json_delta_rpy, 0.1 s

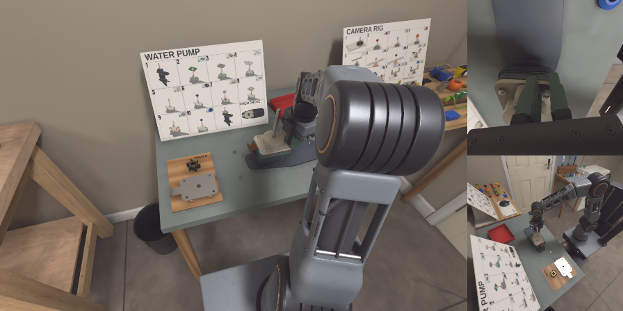R 448 -155 98, 2 3 -100, -97 -22 -3, 15. Base. Head -14 49. Camera 15 147 590, 64 -16 -75, -25 -97 0

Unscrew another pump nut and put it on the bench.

{"arm": {"position": {"x": -3.6, "y": 0.1, "z": 0.0}, "rotation": {"roll": 0.1, "pitch": 0.5, "yaw": -12.7}, "grip": 0.16}}
